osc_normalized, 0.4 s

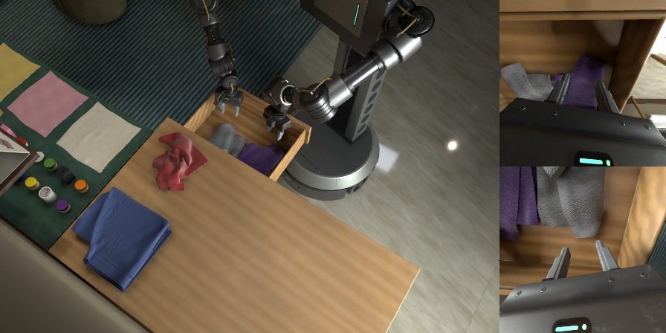R 485 -207 777, 12 7 -99, 50 -87 0, 49. L 417 -3 776, 14 1 -99, 0 100 1, 48. Base. Camera 1151 719 2482, -29 -35 -89, -74 67 -3

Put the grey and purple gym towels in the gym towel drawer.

[0.005, 0.010, -0.046, 0.014, -0.013, -0.012, 0.17, 0.005, 0.013, -0.046, 0.002, -0.013, 0.011, 0.32, 0.000, 0.000, 0.000]
